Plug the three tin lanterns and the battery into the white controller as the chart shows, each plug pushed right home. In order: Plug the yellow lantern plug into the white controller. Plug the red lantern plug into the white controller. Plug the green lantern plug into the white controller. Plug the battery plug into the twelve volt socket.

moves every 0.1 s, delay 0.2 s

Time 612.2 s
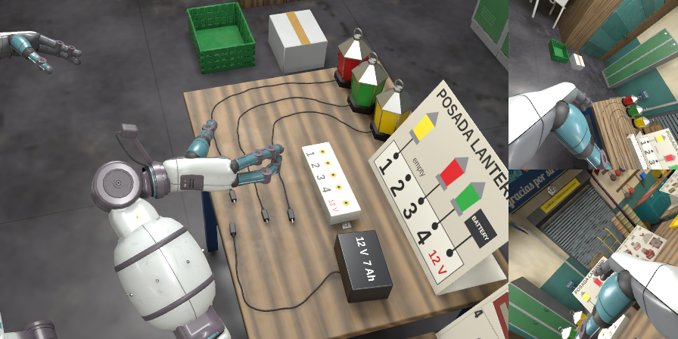C550 R497690430550520584586499449119t521486652i530630654m506630655e493746320 L380724530590528467480459411119t521513652i530370654m506370654e271798502

hold
R500498500e499507507 L500498500
R499492500e495521521 L499493500e497492500
R499486500e491526532 L499487500e495485499
R499480500e487522534 L499481500e495479500
R500476499e486515536 L500476500e496475502
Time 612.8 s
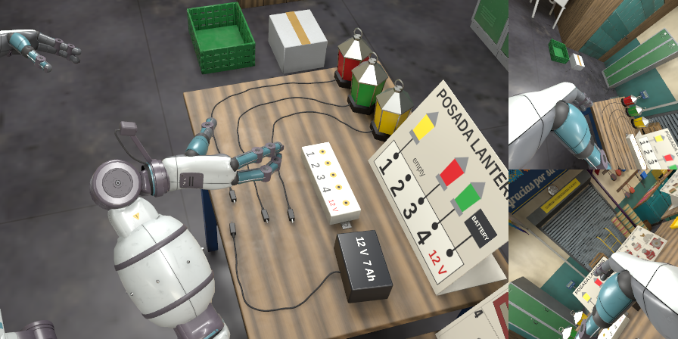C550 R497687430549521585587499450119t521486652i530630654m506630655e491753327 L380721530590528467480459411119t521513652i530370654m506370654e270795503

R500472499501501499500e485509538 L500471500e497472505
R500473500e486504533 L500472500500500499500e497473505
R500478501e488499524 L500478500e498479501
R501481501e488497519 L500481500e499481500
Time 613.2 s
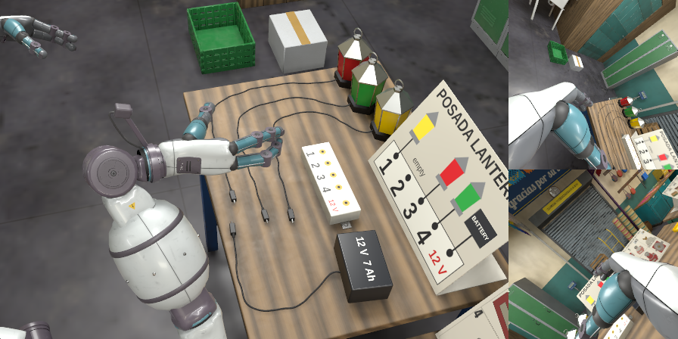C550 R496675430549520585586499450119t521486652i530630654m506630655e485757342 L380709530590528467480459411119t521513652i530370654m506370654e269783505

R501480500e488496519 L500479500e500480501
R500479500e487494520 L500478500e500479502
R499479500e487493520 L500479500e500479501
R500479500e486493519 L500480500e500480501
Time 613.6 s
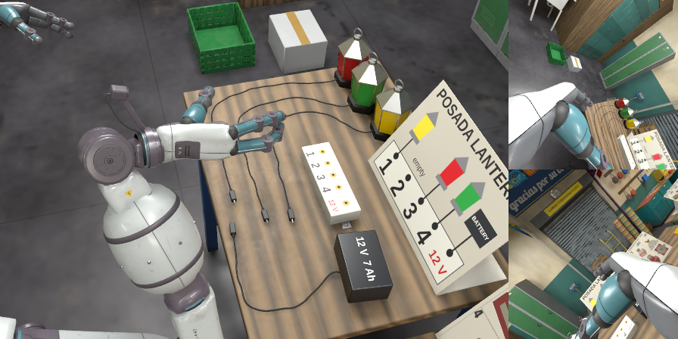C550 R497666430550520585586498450119t521486652i530630654m506630655e480754351 L380700530590527467479459411119t521513652i530370654m506370654e269775505

R500479500e485493521 L500479500e500479501
R500479500e484493522 L500479500e500479501
R500480500e482493523 L500479500e500479501
R501481500e479494525 L500480500e500480500
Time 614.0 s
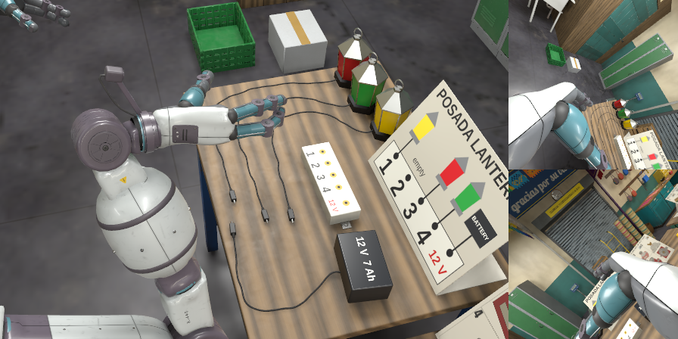C550 R496657430549520585586498450119t521486652i530630654m506630655e474751360 L380691530590527467479459411119t521513652i530370654m506370654e269765506

R501484500500501500500e475497526 L500483500e500482498
R501490501e471501524 L500489500500500501500e500486494
R502497501500501501500e471507526 Le499492495
R502502501e480508521 L501499500
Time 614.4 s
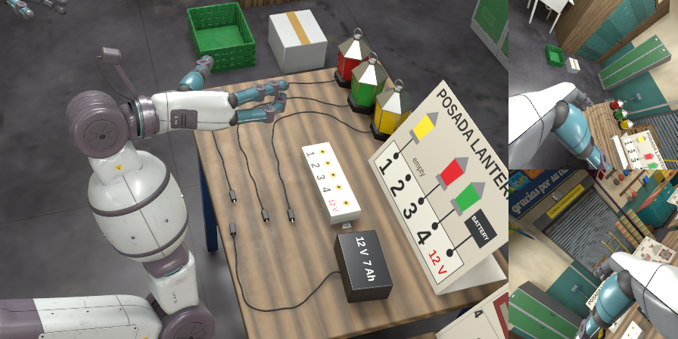C550 R497650430550520585586498450119t521486652i530630654m506630655e463750370 L380684530590528467480459411119t521513652i530370654m506370654e269758505

Re492505510
hold
L500499500
hold
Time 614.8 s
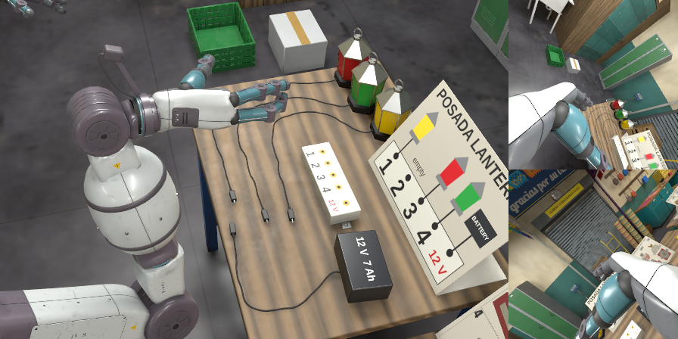C550 R497651430550521584586499449119t521486652i530630654m506630655e458752375 L380684530590528467480459411119t521514652i530370654m506370654e268757504

B503498494
B511493481
B519489468
B521488467
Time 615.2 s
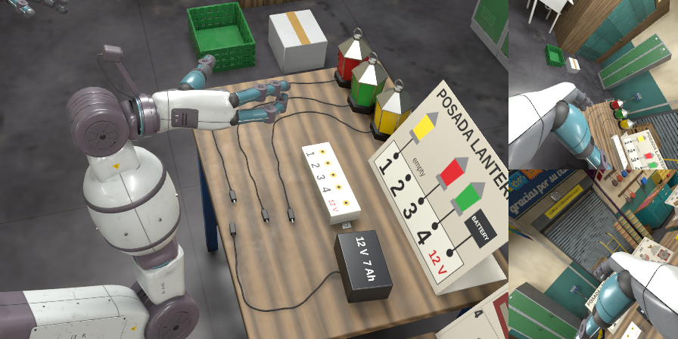C550 R499650427552520583585499447119t521486652i530630654m506630655e460752372 L384684529589528465478459412119t521514652i530370654m506370654e273757505

B514492478
hold
hold
hold
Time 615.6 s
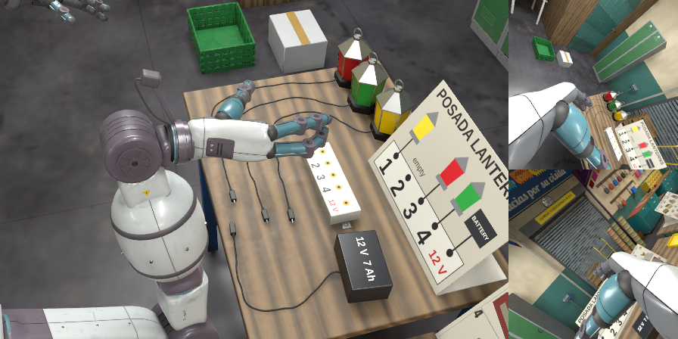C550 R514652413557521579581500442119t521486652i530630654m506630654e467752363 L407684523586529458472459413119t521513652i530370654m506370654e290757508

hold
hold
hold
hold
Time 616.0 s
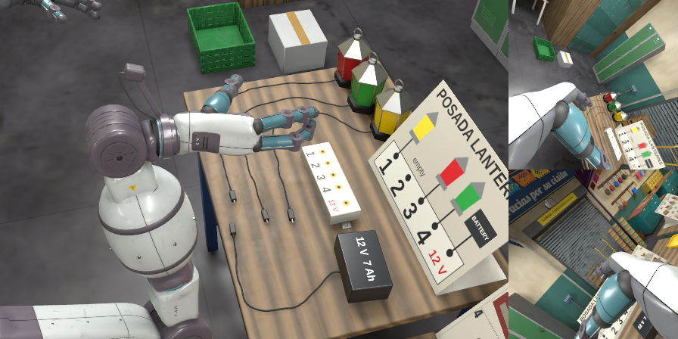C550 R510650415557520579581499442119t521486652i530630654m506630654e466752363 L402684524587528459472459413119t521514652i530370654m506370654e289757508

hold
hold
hold
Li499500500m500502500
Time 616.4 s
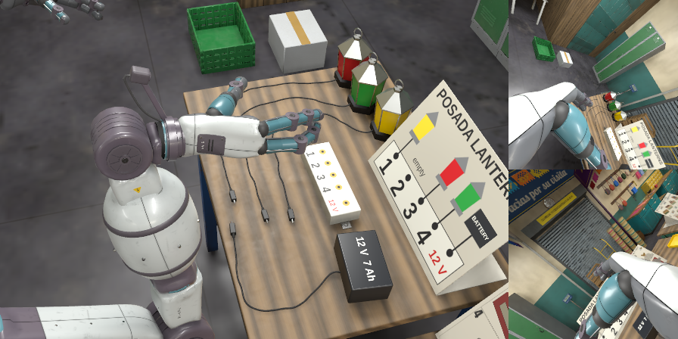C550 R510650414557520579581499442119t521486652i530630654m506630655e467752363 L402684524587528459472459413119t521514652i530370654m506370654e289757508

Li497500500m500524498
Li494500500m500554482
Li493500499m502567454
Lm503550448
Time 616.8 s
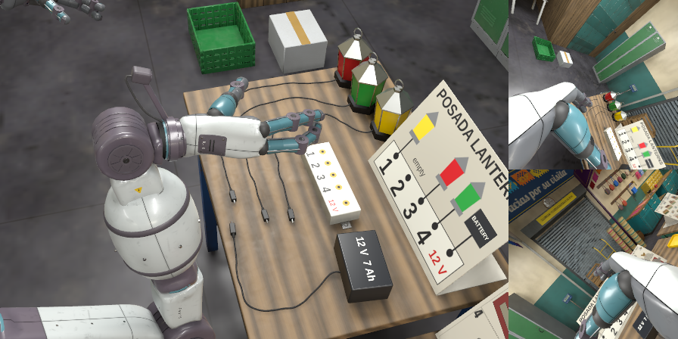C550 R511650414557520579581499442119t521486652i530630654m506630654e467752363 L403684524587528459472459413110t521514652i527370653m506396651e289757508

Lm502522462
hold
Lm500502492
L500500500i499501500m500501494
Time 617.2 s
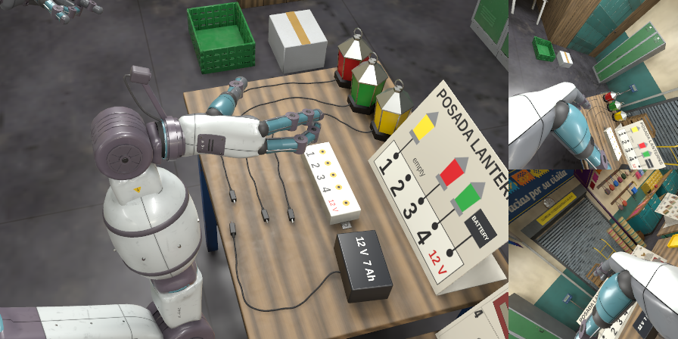C550 R510650414557520579581499442119t521486652i530630654m506630654e467752363 L403684524587528459472459413084t521514652i522374654m508445599e289757508

L506503499500502500500t500497501i499504500
L516508498499504499500t500493501i500507500
L527513497499507499500t500490501i500507499
L535517494499509499500t500489501i500507499
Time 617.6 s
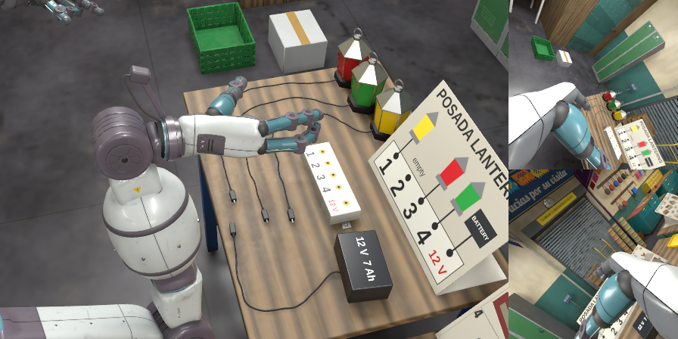C550 R510650414557520579581499442119t521486652i530630654m506630654e467752363 L406685524586528456469459414077t522511653i521381656m508446593e290757508

L539521488499510498500t500490500i500507499
L540523481500511498500t500489500i500508500
L541524477500511498500t500489500i500510496
L543525479501511499500t500490499i501511491
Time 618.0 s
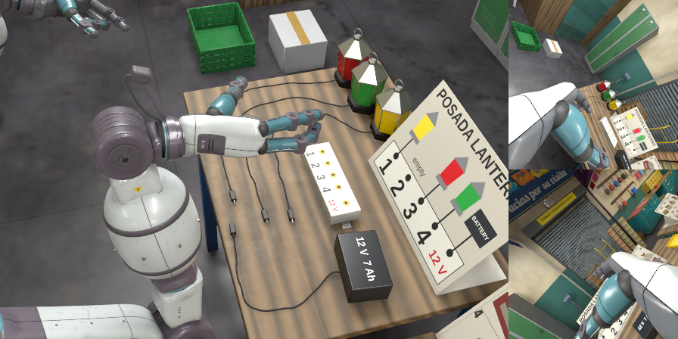C550 R510650414557520579581499442119t521486652i530630654m506630654e467752363 L422694518578526443456459420058t522497653i522391655m508446593e293758510

L544525482501512499500t500490493i502510485
L545525483501512499500t501489486i502509484
L546526484502512499500t502490483i502509490
L546526483503512499500t502494487i502509496
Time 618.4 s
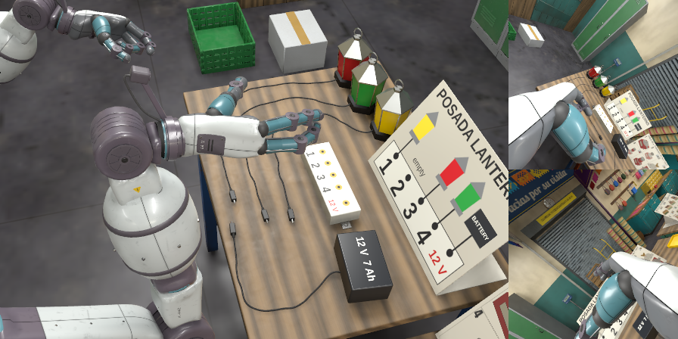C550 R510650414557520579581499441119t521486652i530630654m506630654e467752363 L440705509567526431442460429037t522483647i524406640m508446593e299756515

L546525483503512499500t501494492i501509499
L546526483504512499500t500492497e534496514
L546526483505512499500t500490499e539498512
L546526483506512500500t500500501i500503499m500500499e543500510
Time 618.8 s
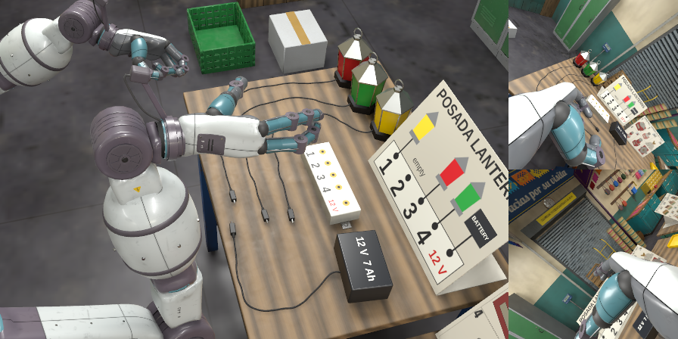C550 R510650414557520579581499441119t521486652i530630654m506630654e467752363 L459716501553529420429464440022t524474634i525416635m508446593e312752522

L545526483507512500500t501493497i502510496m501500497e547502506
L545526482508512500500t500500499i500501500m500499500e550506502
L546526482510511500500t500496499i500498501e553506499
L546527482511511501500m500500502e554506496
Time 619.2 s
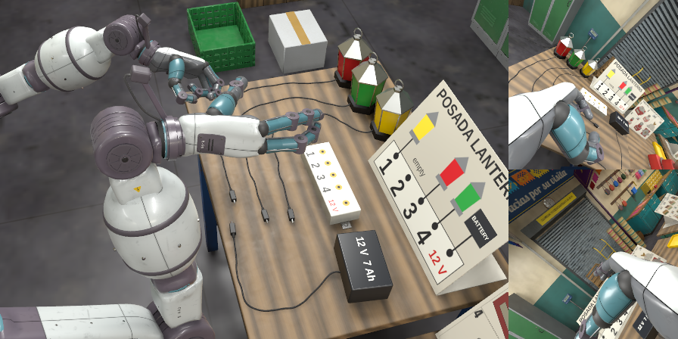C550 R510650414557520579581499441119t521486652i530630654m506630654e467752363 L477728494537537415419469451012t524467632i527423633m509446591e332753524

L545527482512512501500
L544528481513512501500
L544528481515511501500
L543529481516511501500
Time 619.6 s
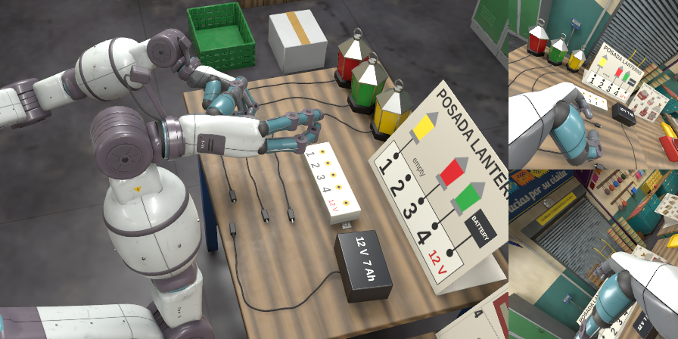C550 R510650414557520579581499441119t521486652i530630654m506630654e467752363 L496741487521551417411474462014t524466633i526418635m509446593e355755522

L542530481518512501500
L541532481520512502500
L537532482522511502500
L532531484522510501500
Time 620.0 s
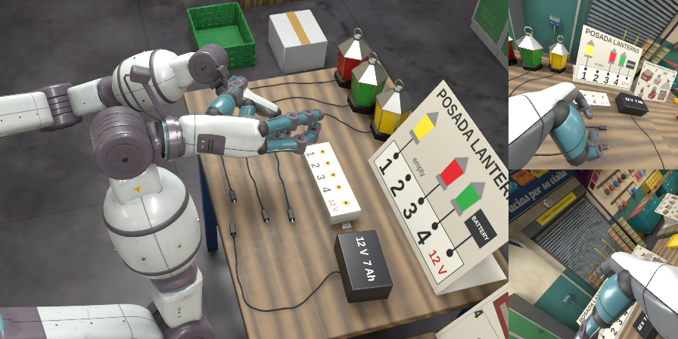C550 R510650414557520579581499441119t521486652i530630654m506630655e467752363 L513755479505571430406480473014t524466633i526418635m509446593e377753517

L524527488519508501500
L515522491515506500500
L508517495511504500500
L504514497508502500500
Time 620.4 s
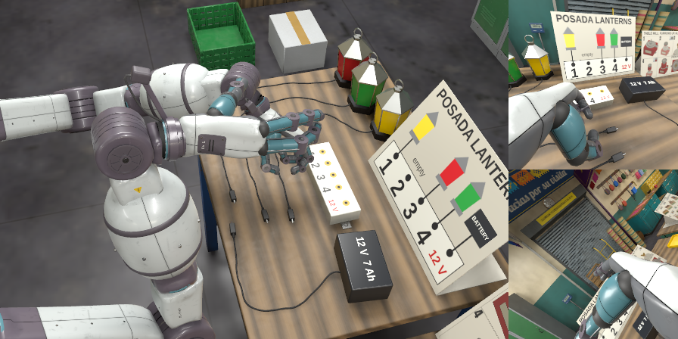C550 R511650414557520579581499442119t521486652i530630654m506630654e467752363 L523768475495587451403484481014t524466633i526418635m509446593e391750512

L502509499505501500500
hold
hold
L500500499
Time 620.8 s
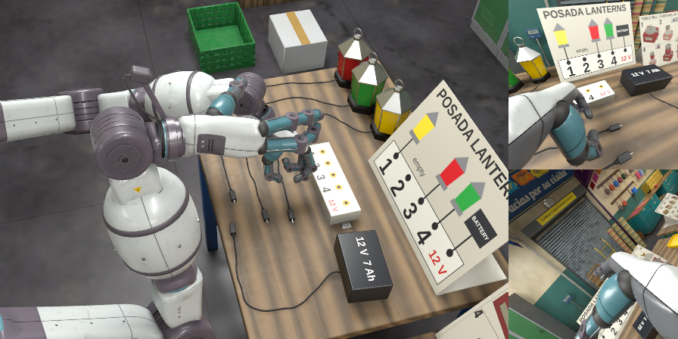C550 R510650414557520579581499442119t521486652i530630654m506630654e467752363 L524772475493590458403485482014t524466633i526418635m509446593e392750511

L499504491
L497509482
L496513476
L497515476
